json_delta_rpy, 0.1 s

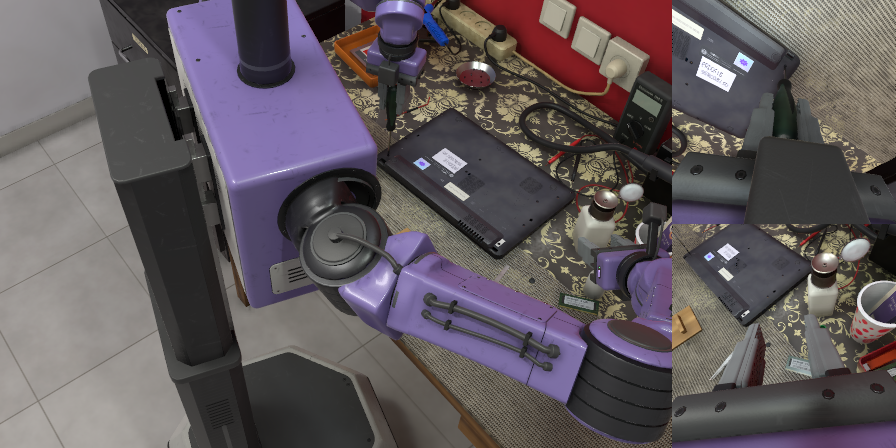R 511 -169 178, 20 79 -58, 97 -24 0, 42. L 345 264 162, 0 0 -100, -71 71 0, 23. Base. Camera -107 -685 1096, 21 59 -78, 94 -34 -1

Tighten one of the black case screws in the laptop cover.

{"left": {"position": {"x": -0.1, "y": -0.4, "z": 0.0}, "rotation": {"roll": 0.0, "pitch": -0.1, "yaw": 12.9}, "grip": 0.00}}
